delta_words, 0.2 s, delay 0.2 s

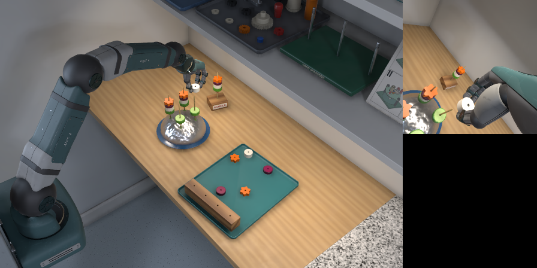R -30 1083 1354, 1 100 1, 62 -2 78, 23, tips 15 26 124, 21 63 126, 4 65 126. Camera 1316, 0 70 72, 100 1 0

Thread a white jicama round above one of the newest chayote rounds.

R left 4 up 1 away 7 tipaway 0 close 15t501505499i500496499m500498499
